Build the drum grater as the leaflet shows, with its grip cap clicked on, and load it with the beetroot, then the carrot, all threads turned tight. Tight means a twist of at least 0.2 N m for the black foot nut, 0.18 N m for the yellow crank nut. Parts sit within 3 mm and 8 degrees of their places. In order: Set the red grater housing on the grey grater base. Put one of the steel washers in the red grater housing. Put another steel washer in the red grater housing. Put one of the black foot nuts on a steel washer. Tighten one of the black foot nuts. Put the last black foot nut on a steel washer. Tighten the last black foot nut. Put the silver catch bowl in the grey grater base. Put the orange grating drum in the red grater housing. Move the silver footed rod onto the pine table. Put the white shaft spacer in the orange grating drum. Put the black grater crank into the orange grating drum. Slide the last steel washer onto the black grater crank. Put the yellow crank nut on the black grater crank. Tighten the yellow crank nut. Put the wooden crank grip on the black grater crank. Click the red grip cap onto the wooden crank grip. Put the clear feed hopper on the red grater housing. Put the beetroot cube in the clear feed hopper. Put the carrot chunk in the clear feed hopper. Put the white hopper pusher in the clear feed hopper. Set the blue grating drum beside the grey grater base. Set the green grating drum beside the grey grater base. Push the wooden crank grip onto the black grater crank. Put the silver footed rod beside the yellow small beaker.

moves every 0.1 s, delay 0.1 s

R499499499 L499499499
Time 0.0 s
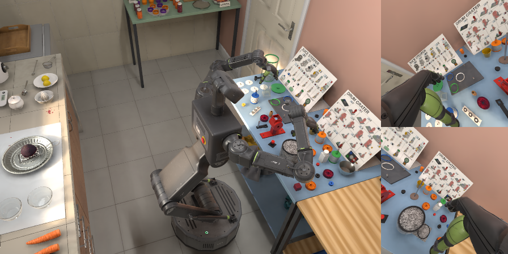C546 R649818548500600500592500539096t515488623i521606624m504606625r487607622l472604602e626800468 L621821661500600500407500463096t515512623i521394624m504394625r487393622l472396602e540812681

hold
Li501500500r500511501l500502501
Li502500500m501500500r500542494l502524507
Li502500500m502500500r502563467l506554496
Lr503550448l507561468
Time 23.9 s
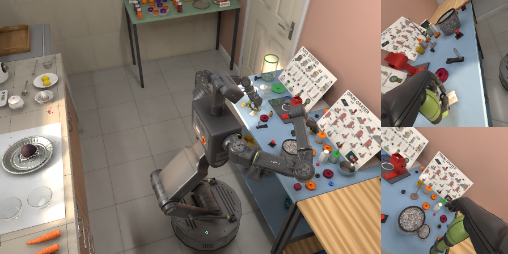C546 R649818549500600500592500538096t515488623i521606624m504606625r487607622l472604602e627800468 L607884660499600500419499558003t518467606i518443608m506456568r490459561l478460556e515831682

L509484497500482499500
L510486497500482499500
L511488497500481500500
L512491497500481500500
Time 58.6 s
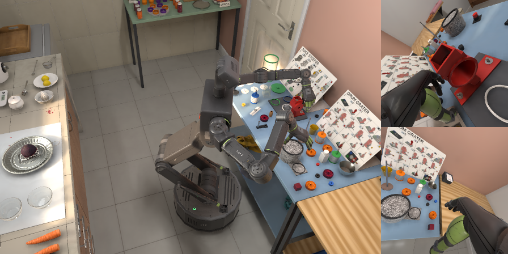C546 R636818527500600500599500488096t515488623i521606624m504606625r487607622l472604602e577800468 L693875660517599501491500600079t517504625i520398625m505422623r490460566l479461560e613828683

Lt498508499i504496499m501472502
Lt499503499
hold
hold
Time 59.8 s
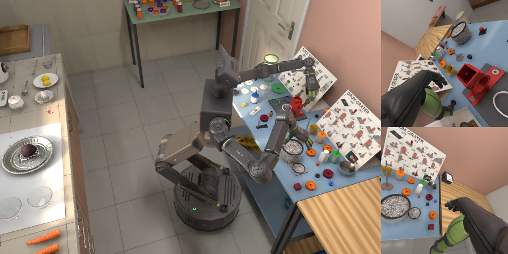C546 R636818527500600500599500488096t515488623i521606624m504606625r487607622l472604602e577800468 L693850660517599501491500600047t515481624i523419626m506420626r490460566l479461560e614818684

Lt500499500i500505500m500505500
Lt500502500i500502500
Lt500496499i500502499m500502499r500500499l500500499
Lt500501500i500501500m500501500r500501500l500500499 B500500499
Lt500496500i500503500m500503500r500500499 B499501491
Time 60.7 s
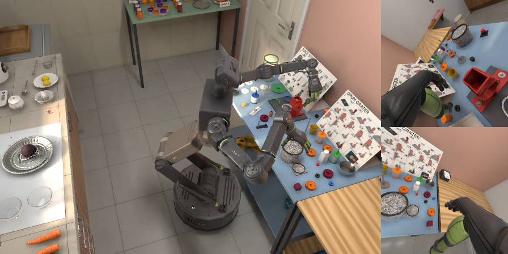C546 R630818521500600500598500481096t515488623i521606624m504606625r487607622l472604602e563800466 L697850649517599500499500600033t515477624i524429625m506428625r490460565l478461559e621818677

Lt500502501m500500501 B492510436
Li500499500 B492510429
B491511425
B491512423
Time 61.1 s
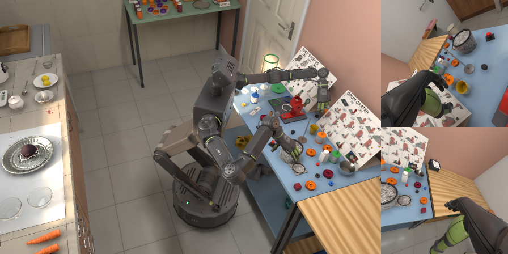C546 R612818507500600500592500462096t515488623i521606624m504606625r487607622l472604602e534800467 L703850620517599496518501598035t515479625i524428625m506428626r490460566l478461560e635818662

B491512424
B492511428
B492510434
B493508442
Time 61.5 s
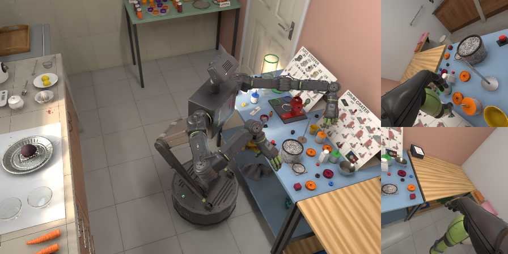C546 R588818497500600500582500442096t515488623i521606624m504606625r487607622l472604602e505800474 L703850587515599493540500592036t515479625i524428625m506428626r490460566l478461560e645818642

B494507452
B495505463
B497504475
B499502489
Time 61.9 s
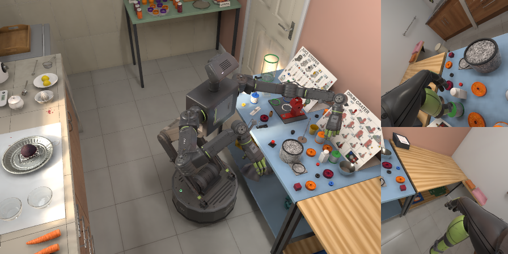C546 R573818493500600500573500432096t515488623i521606624m504606625r487607622l472604602e490800481 L698850567514599491552500586036t515479625i524428625m506428626r490460566l478461560e649818631

L499499500
L499499500
R498499500
hold
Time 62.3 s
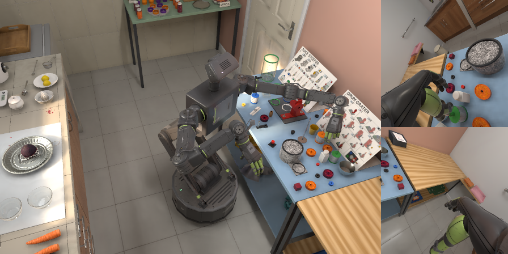C546 R573818493500600500573500431096t515488623i521606624m504606625r487607622l472604602e490800481 L698851565514599491553500585036t515479625i524428625m506428626r490460566l478461560e649818631

hold
hold
hold
L499476504500498500500
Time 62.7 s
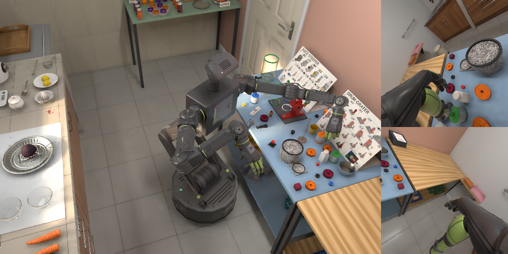C546 R572818493500600500573500431096t515488623i521606624m504606625r487607622l472604602e489800481 L698850565514599491553500585036t515479625i524428625m506428626r490460566l478461560e649818631

L500456510500495500500
L502459522500489500500
L504477532500484501500
L507490537499481502500
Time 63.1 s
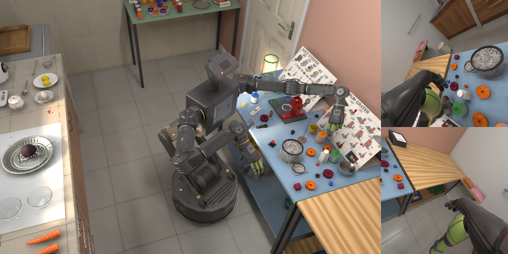C546 R572818493500600500573500431096t515488623i521606624m504606625r487607622l472604602e489800481 L700836574515599493539500592036t515479625i524428625m506428626r490460566l478461560e650814640

L507496537499480502500
L506499537500480501500
L506499536500481501500
L506499536500481501500
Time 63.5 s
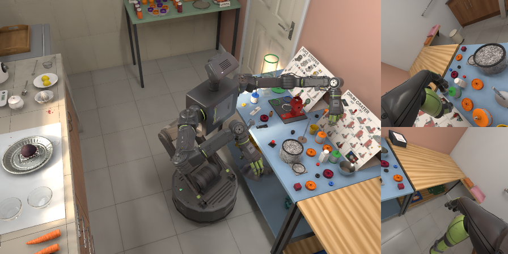C546 R573818493500600500573500431096t515488623i521606624m504606625r487607622l472604602e489800481 L703835590515599497510502599036t515479625i524428625m506428626r490460566l478461560e647817657

L506498536500481501500e491497534
L506499536500481501500e489495534
L506499537499481502500
L506499537500481502500
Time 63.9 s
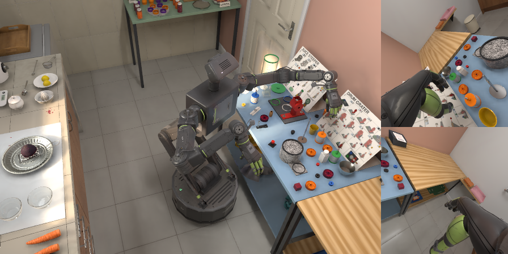C546 R573818493500600500573500431096t515488623i521606624m504606625r487607622l472604602e490800481 L706836606513599500482502598036t515479625i524428625m506428626r490460566l478461560e643815671

L506498536500481501500
L505499535500481501500
L506498536500480501500
L506498537500480501500
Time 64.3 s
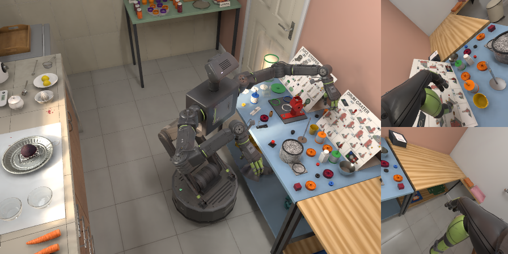C546 R573818493500600500573500431096t515488623i521606624m504606625r487607622l472604602e490800481 L709835621511599504454502589036t515479625i524428625m506428626r490460566l478461560e637813682

L506499536500481501500
L506500536500481501500
L506501536500481501500
L506506536500481501500
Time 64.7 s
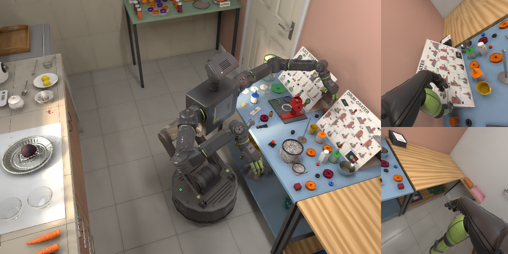C546 R573818493500600500573500431096t515488623i521606624m504606625r487607622l472604602e490800481 L712836637508600506430501572036t515479625i524428625m506428626r490460566l478461560e631809690

L506514535500481501500
L505527532500483501500
L504539526500486500500
L502548515500492500500
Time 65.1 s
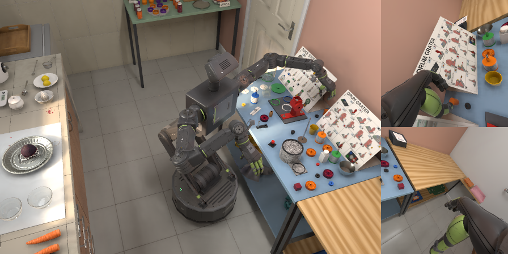C546 R573818493500600500573500431096t515488623i521606624m504606625r487607622l472604602e490800481 L714848651504600507415500552036t515479625i524428625m506428626r490460566l478461560e625805696

L501553506500497500500
L500555501
L499551499
L499531500
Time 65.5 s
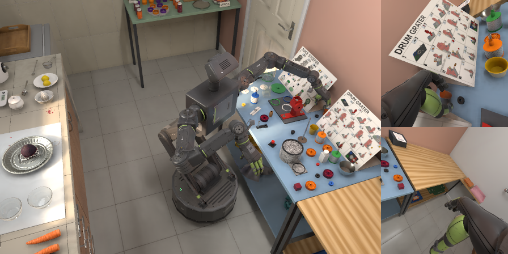C546 R573818493500600500573500431096t515488623i521606624m504606625r487607622l472604602e489800481 L715871653504600507413500550036t515479625i524428625m506428626r490460566l478461560e626806695

L499510500
hold
hold
hold
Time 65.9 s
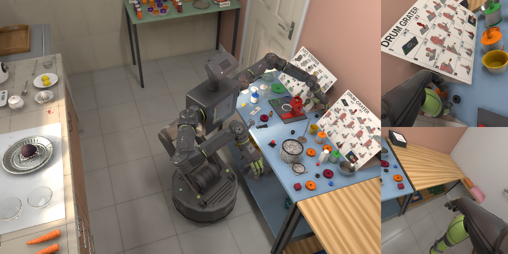C546 R573818493500600500573500431096t515488623i521606624m504606625r487607622l472604602e489800481 L715874653504600507413500550036t515479625i524428625m506428626r490460566l478461560e626807695

hold
L499498499
L499497499
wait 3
L500513501
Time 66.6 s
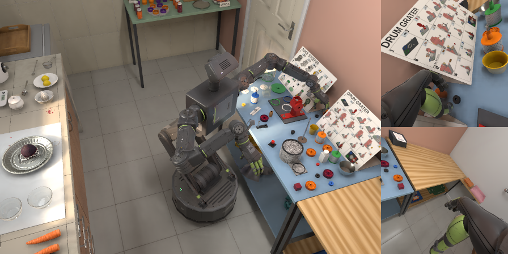C546 R573818493500600500573500431096t515488623i521606624m504606625r487607622l472604602e490800481 L715874653504600507413500550036t515479625i524428625m506428626r490460566l478461560e626807695

L501527503
L501533503
L501531503500499499500
L501524502
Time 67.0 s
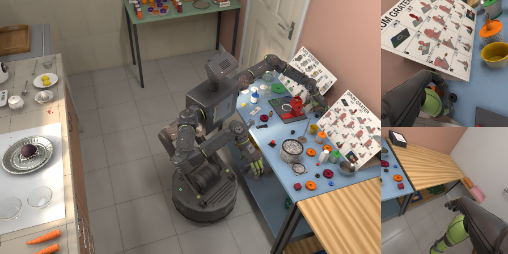C546 R573818493500600500573500431096t515488623i521606624m504606625r487607622l472604602e490800481 L715885654504600507413500550036t515479625i524428625m506428626r490460566l478461560e629811693

L500516501
L499507501
hold
L499501500
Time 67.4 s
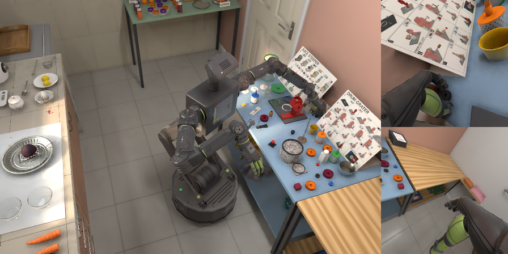C546 R572818493500600500573500431096t515488623i521606624m504606625r487607622l472604602e489800481 L716891654505600507413500549035t515478625i524428625m506428626r490460566l478461560e629813692

hold
Lt500494500i500505500m500506500
L499500500
Li500505500m500506500
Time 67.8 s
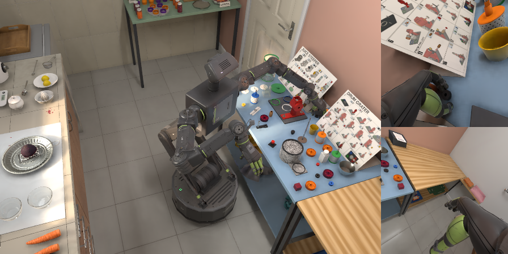C546 R572818493500600500573500431096t515488623i521606624m504606625r487607622l472604602e490800481 L715891654504600507413500549029t515476625i524431625m506433626r490460566l478461560e630813692

Lt500493499i500505500m500506499
L499500499i500505500m500506499
Lt500494500i500505500m500506500
Lt500499500i500501500m500501500
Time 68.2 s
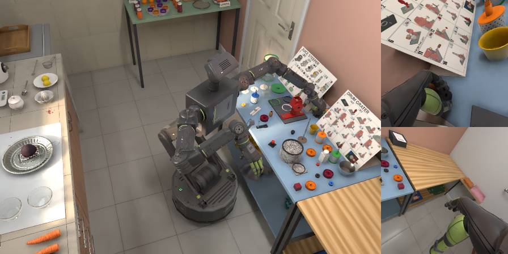C546 R573818493500600500573500431096t515488623i521606624m504606625r487607622l472604602e490800481 L716891654505600507413501549020t515472625i524436626m506438626r490460566l478461560e630813692

Lt501493498i500503499m500502499r500500499l501500499
Lt502487496i499505498m500505497r500500497l501500497
Lt502484495i499507498m499507497
Lr500500497l501500497
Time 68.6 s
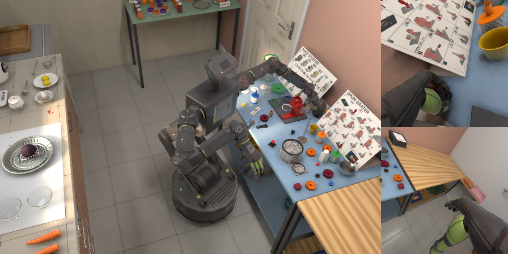C546 R573818493500600500573500431096t515488623i521606624m504606625r487607622l472604602e490800481 L716891654505600507413501549018t515470624i524436625m506438625r490460564l479461558e630813692

L498497500501501500500t501485496i499509498m500508497r500500497l501499497
L495486501501504500500m500507497r500500497
L492474501500507500500r500500497l500500498
L486475503500512500500r500500497l500500498
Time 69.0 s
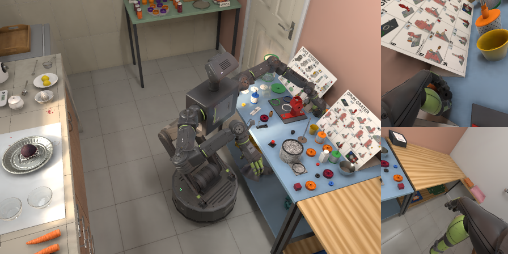C546 R573818493500600500573500431096t515488623i521606624m504606625r487607622l472604602e490800481 L714886655505600507416500554018t514470624i524436626m506439625r490460560l479460555e628810694

L481485504500517500500
L480492505500519500500r500499498l500499498
L481494504500519500500
L481495504500519500500
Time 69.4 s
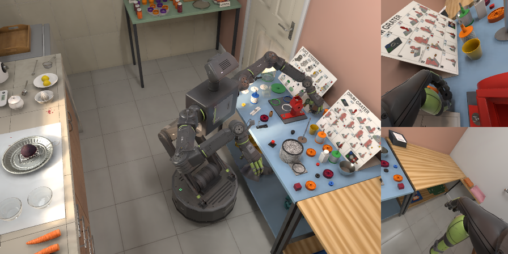C546 R572818493500600500573500431096t515488623i521606624m504606625r487607622l472604602e489800481 L707882656507600506433500574018t514470624i524436626m506439625r490459558l479460552e624804697

L481494504500519500500t503485495r499499499l500499499
L481494504500519500500
L481494504500519500500
L480496504500519500500t502485496i498509497r500499499
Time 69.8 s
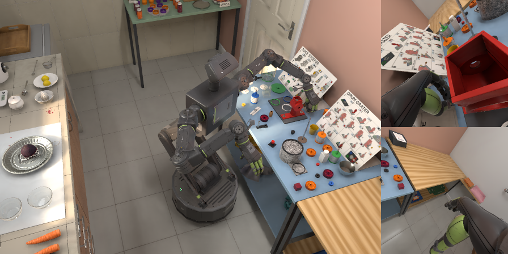C546 R572818493500600500573500431096t515488623i521606624m504606625r487607622l472604602e490800481 L699880658508600504456500590017t515470624i524436626m506439625r490459557l478459551e621802700

L480496505501519500500
L481495505501519500500
L482495504500518501500
L489496502500511500500
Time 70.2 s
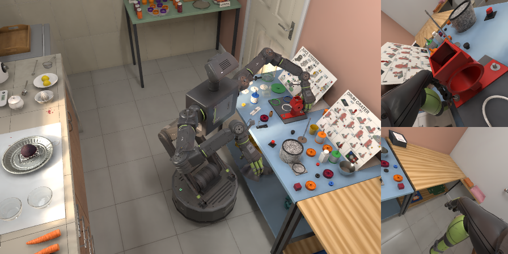C546 R572818493500600500573500431096t515488623i521606624m504606625r487607622l472604602e490800481 L691878660509600502482500598018t515471624i524436625m506439625r490458556l478459551e619801701

L496498501500504500500
hold
hold
hold
